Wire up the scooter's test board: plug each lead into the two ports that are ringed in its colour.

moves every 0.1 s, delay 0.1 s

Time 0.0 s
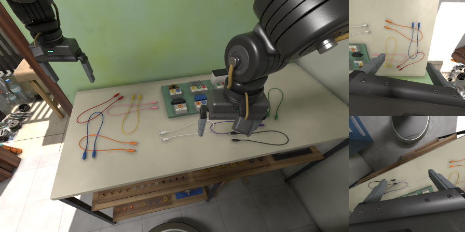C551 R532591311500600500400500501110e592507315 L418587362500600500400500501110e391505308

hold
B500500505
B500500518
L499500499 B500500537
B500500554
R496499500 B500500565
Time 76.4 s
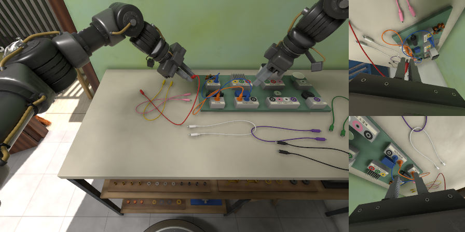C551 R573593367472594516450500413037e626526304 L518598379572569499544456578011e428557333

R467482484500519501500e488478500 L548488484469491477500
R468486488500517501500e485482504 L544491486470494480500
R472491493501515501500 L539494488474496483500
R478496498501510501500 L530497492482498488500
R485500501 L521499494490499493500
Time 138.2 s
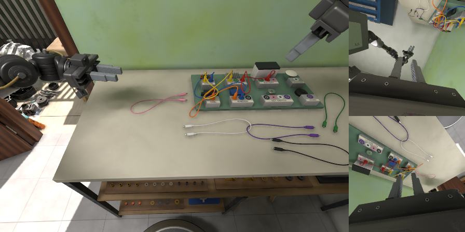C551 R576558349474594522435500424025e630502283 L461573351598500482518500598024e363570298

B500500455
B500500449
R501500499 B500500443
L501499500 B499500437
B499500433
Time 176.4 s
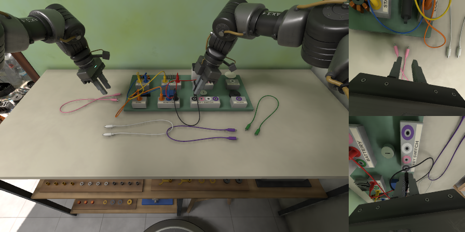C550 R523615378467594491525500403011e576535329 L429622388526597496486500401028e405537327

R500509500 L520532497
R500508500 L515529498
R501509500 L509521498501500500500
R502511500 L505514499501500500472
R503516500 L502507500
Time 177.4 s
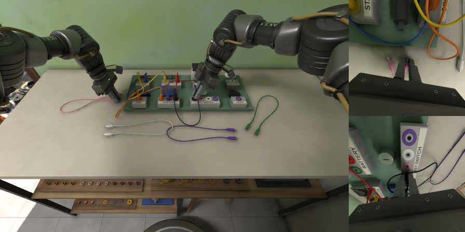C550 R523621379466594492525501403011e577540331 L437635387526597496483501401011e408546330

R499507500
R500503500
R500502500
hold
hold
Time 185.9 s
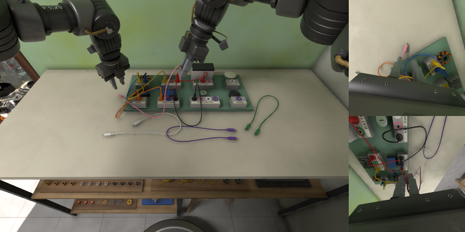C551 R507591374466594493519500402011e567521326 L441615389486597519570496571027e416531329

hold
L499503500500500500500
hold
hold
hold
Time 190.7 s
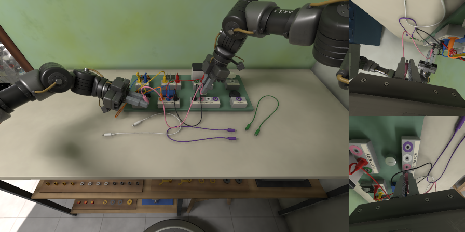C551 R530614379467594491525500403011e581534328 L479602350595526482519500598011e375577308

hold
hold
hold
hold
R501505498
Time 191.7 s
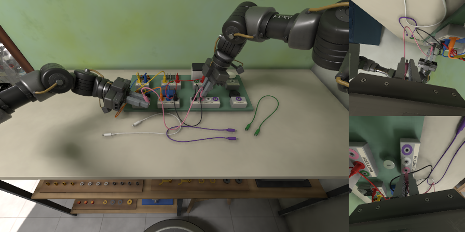C551 R530618378467594491525500403011e582536328 L479602350595526482519500598011e375577308

R501509500
R501511500
R502516500
R502518500
R502514500
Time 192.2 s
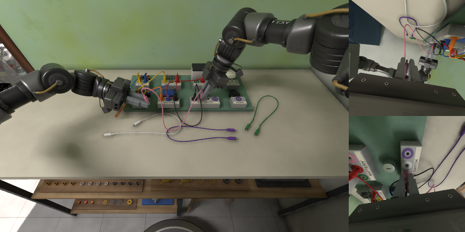C550 R530621378467594492525501403011e582539329 L479602350595526482519500598011e375577309

R501514500
R500513500 L501501502499500500500
R499512499
R499508499
R499504499
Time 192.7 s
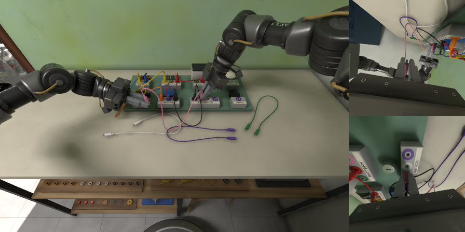C550 R530622379466594492525501403011e582540330 L480602350595526482519500598011e375578309

hold
hold
R500504499
hold
hold
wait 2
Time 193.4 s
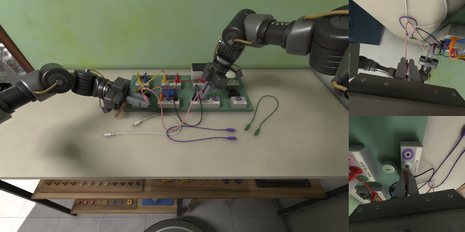C550 R530622378467594492525501403011e582539329 L480602350595526482519500598011e375577308

R500502499500500500510 L500496500
R500500500500500500508 L502491500500499500500e497493500
L508484500500496500500e496495498
R500497500 L516482499500491500500
R502491500 L524488498500486500500
R506481500 L528498498500483500500
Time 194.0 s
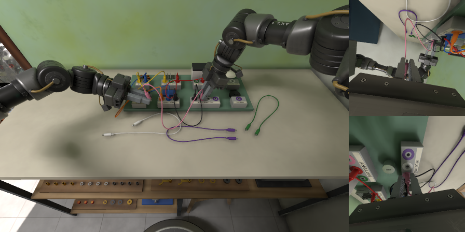C551 R530621378466594492525500403019e583539329 L482597350595527487514500599011e374576308

R511464501 L531507499500482500500
R513451498500501499518 L532511500500483500500
R504451483499510498500e522466486 L530512500501485499500
R491460465499520498500 L526511501501488499500
R479471453500527499500 L520509501500492500500
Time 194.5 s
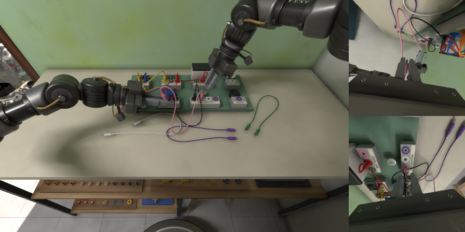C551 R534607378467594492524500403020e587528325 L495599350596527510490500599011e377585307

R474476451501530499500 L514506501500496500500
R470482451500531500500 L508503501
R467486452500530501500
R466492457500528502500e492492500
R468496464500524502500e483492503 L499500500
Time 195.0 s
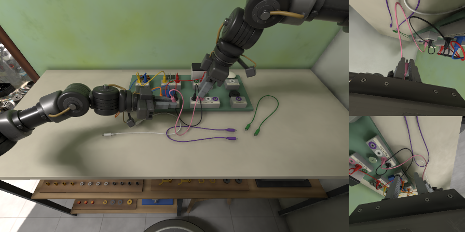C551 R522595355469595509475501403037e598524321 L502602350595526519480500598011e380589308

R474500477499517502500
R481503488499509501500
R490503497499504500500
hold
R499500500
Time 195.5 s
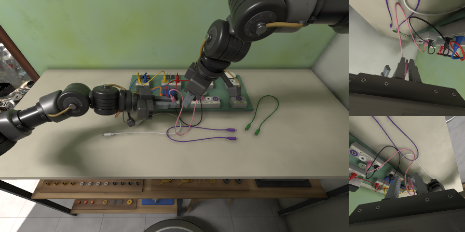C551 R511594345470594517452500412037e591522322 L502602350595526519480500598011e381589308

hold
hold
hold
R497499504500495497492
R495498507501489493500
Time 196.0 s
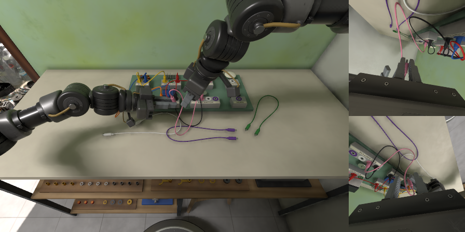C551 R511594345470594516452500412037e591522323 L502602350595526519480500598011e381589308

R491497510501479488500
R489498510500472484500e453476499
R488500509498467481500e443470495
R489502507497466481500e439473493
R488505504496469484500
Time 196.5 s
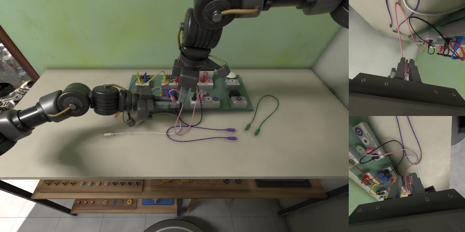C551 R506594349487599507490506401029e575515323 L502602350595526519480500598011e381589308

R487508502496475488500
R488509500497485493500
R490508500499493497496
R495505499
hold
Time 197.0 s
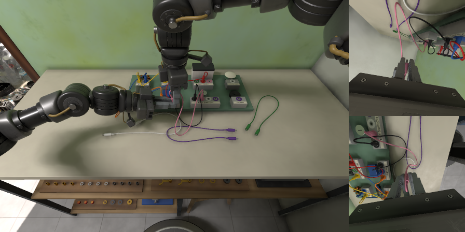C551 R501597350501600500520500402025e554512321 L502602350595526519480500598011e381589308

hold
R500500500500500500475
hold
hold
hold
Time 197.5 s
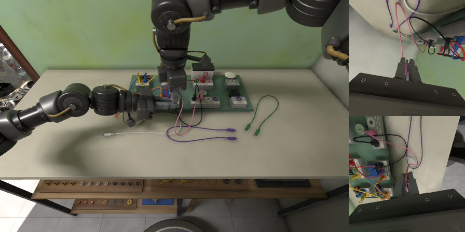C551 R501598350501600501520500402011e554512322 L502602350595526519481500598011e381589308

hold
hold
L500500501500500500514
hold
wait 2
R502500502501502501500 L497499499
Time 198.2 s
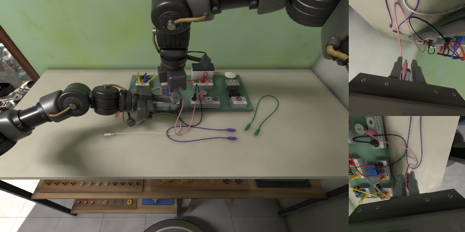C551 R501598350501600500520500402011e554512322 L502602350595526519481500598025e381589308

R504500507501505501500 L490497497
R509501515503512501500 L477494495
R516501526505522502500 L461490492500500501500
R523502535507531503500 L451490490499500507500e464471479
R528502541507535505500 L449495489497501518500e468456487
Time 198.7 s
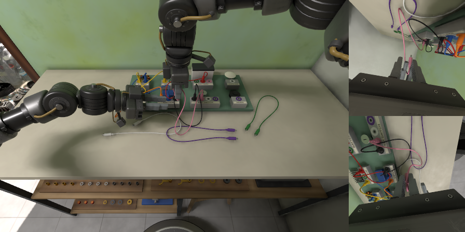C551 R505598356499600505501505400011e556514323 L492600348594527519481500598025e375587304

R531503543507536506500 L450501490496501527500e478447497
R533504545507537507500 L451507491495501533500e488446504
R533504545507536508500 L451510492495502534500
R532505545507536508500 L450512493495502536500
R532506544507535509500 L450514493494502536500
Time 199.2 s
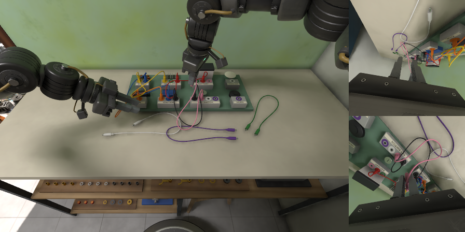C551 R519599377495598517444512418011e567520325 L469601344574565515483497598025e364565301

R532508544506534510500 L451515493494502537500e518455521
R533510545506533511500 L452518492493503537500e522448521
R534512546505533511500 L453520493493503537500e530443522
R532516544505529510500 L456522493493503536500e534447522
R529519541504522508500 L460522495494502532500e537456521
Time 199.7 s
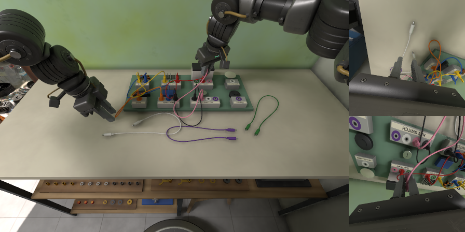C551 R534604397492595529409505460011e575529328 L447610341528596505488498599025e372544309

R522522531503512505500 L470521496496502525500e531469517
R513520519501505502500 L481519498498501515500e520484511
R505515508 L491513499e509494505
L496507499
hold
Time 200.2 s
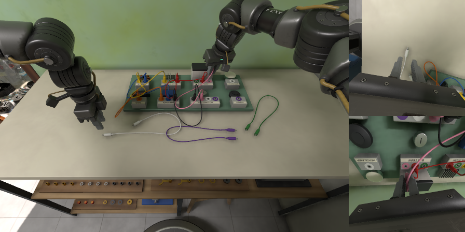C551 R542613408491594533403500475011e574538330 L436618340500600500490500600025e383532315

hold
hold
hold
hold
R500505499 L497507500e500500500
R501511498 L495516499e500500500
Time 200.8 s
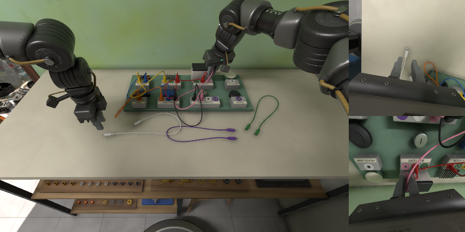C551 R542613408491594533403500474011e575539330 L436618340500600500491500600025e383532315

R502514498 L493526499e499508501
R501511499 L494532499e499517503
R500509499 L495533499e499522504
R499508499 L496530499e498519503
R500510498 L498521499
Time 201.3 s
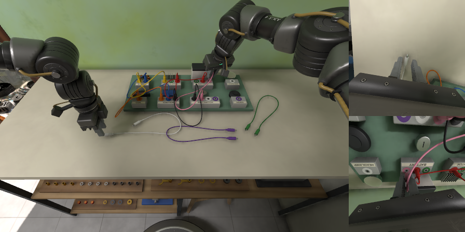C551 R543617407491594533403500474011e576541330 L434630339500600500491500600025e383536316

R501511498 L500513500500501500475
R501517497 L501506501
R501519498499500500500
R501519499 L500501502
R500517501
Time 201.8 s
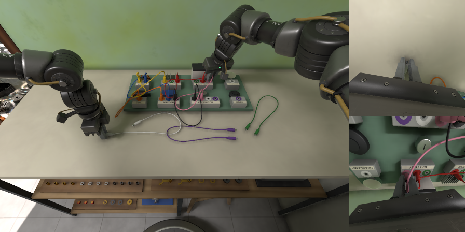C550 R543620408491593535403500475011e578543331 L433636340500600500491500600011e383540318

R500515503
R499512505
hold
R499510504
hold
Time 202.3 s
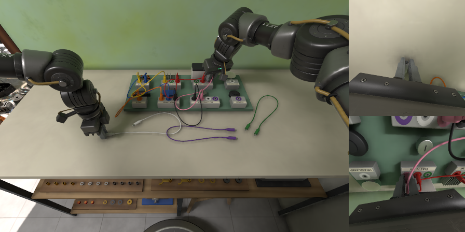C550 R543621408491594534403500475011e576544332 L433636340500600500491500600011e383540318

hold
R500506502
R501502500
R501501500
L500501501
hold
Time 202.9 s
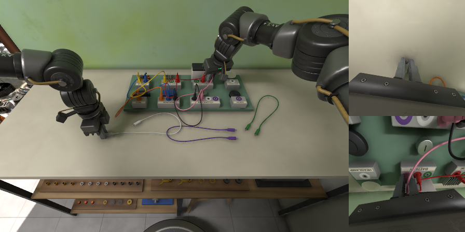C550 R543621407491594533403500475011e577544331 L433636339500600500491500600011e383540317

hold
hold
R500500500500500500510 L500493500
R500500500500500500507 L500482500
L502462501
R500499500 L505446501500499499500e500456489
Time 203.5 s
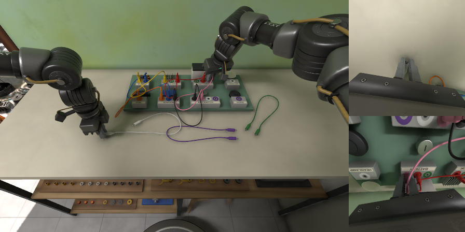C551 R543621407491594533403500475011e577544330 L433633339500600500491500600011e383539317

R500495498 L510435502503498495500e495451482
R501488496 L515434502506496489500e486458474
R502478492 L521436502509495482500
R503469489500500500507e514475494 L523439503511493477500
R503464484500499500500 L525441504513493472500
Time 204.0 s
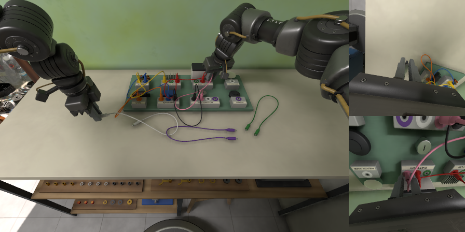C551 R543618406491594533403500474018e578541330 L438606340512599507487495599011e378521308

R503463480500497500500 L527442504513492470500
R503468473499493500500 L528443505513492468500
R502474469499490499500 L529444505513492468500e467518466
R501480464499488499500 L530444506512493466500e472521470
R500482463499487500500 L530443505512494466500e477522475
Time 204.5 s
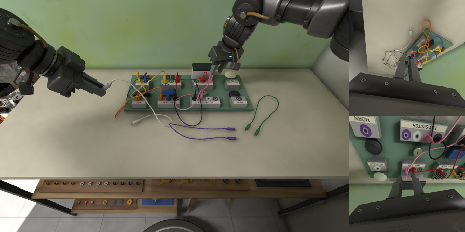C551 R544602396489594532405500468025e589529325 L451579342552580530469485594011e361525291

R500483462499487500500 L529443505511495466500e482522481
R500485461499487500500 L529441505511495467500
R500486461499487500500 L528440506509496467500
R500487461499487500500 L527438505509497469500
R500487461499487500500 L526435505508498471500
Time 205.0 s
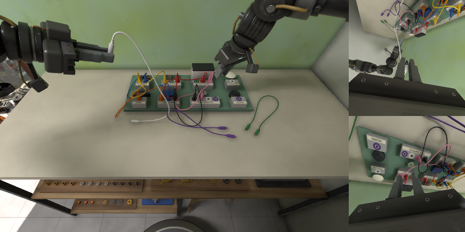C551 R544595378483594529414501449025e602524319 L464552344581538546455490589011e353533283

R499487461500487500500e521490485 L524434504507499475500e507499513
R499488460500487501500e520490484 L521431504505500481500e511487514
R499488460500487501500 L518430504504500487500e514476512
R500490464499488501500 L513434502
R500491469500489500500 L509442501
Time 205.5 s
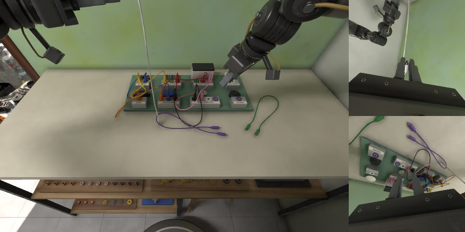C551 R544589360477594525426501432025e612519312 L475520346587502549451500587011e357531288

R500493477500492500500 L505456501
R499495485500495500500 L502472501
R499498492 L500486501
L499495500500500499500
hold
